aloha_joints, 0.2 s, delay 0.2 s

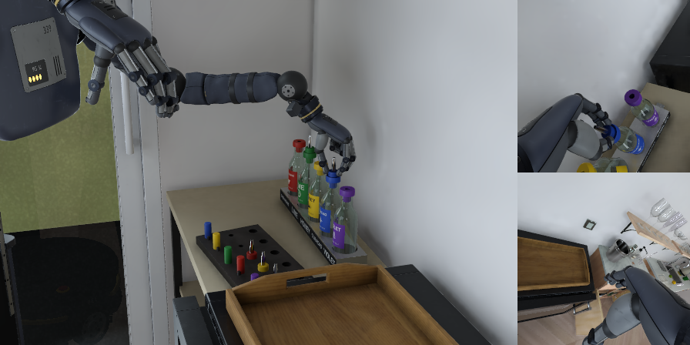R joints -7 133 23 126 101 -51 56, 455 -256 566, 0 0 -100, 100 0 0, 96, tips 15 -12 123, 21 106 124, 4 106 125, -13 107 122, -28 104 102. L joints 8 47 1 86 42 -59 7, 537 505 206, 1 0 -100, -99 -17 -1, 17, tips 14 -30 124, 24 -61 126, 6 -62 125, -11 -43 56, -22 -42 51. Torso joints 897. Base. Camera 938 -1048 819, -33 87 -36, 93 36 0
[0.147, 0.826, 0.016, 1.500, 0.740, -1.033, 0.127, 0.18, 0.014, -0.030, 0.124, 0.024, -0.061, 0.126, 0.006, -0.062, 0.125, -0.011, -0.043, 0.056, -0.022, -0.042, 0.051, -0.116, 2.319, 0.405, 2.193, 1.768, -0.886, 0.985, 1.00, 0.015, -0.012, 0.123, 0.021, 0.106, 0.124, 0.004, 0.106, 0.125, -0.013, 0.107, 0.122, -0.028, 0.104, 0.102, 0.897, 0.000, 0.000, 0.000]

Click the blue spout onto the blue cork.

[0.157, 0.850, 0.027, 1.535, 0.754, -1.083, 0.143, 0.27, 0.014, -0.024, 0.124, 0.024, -0.069, 0.126, 0.006, -0.070, 0.125, -0.011, -0.043, 0.057, -0.021, -0.041, 0.052, -0.114, 2.316, 0.403, 2.196, 1.766, -0.886, 0.985, 1.00, 0.015, -0.012, 0.123, 0.021, 0.106, 0.124, 0.004, 0.106, 0.125, -0.013, 0.107, 0.122, -0.028, 0.104, 0.102, 0.898, 0.000, 0.000, 0.000]
